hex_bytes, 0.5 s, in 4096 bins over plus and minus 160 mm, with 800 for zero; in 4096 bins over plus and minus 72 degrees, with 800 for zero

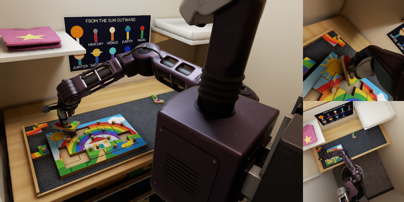R -291 499 669, 0 100 0, -54 0 84, 7, tips 13 30 104, 19 49 105, 5 49 105, -8 34 52, -18 34 47. Base. Camera 572, 3 49 87, 100 -7 0

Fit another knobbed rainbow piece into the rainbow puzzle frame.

8E83F48177F4804C09F65800800800800800800800800800800800800800800800800800800
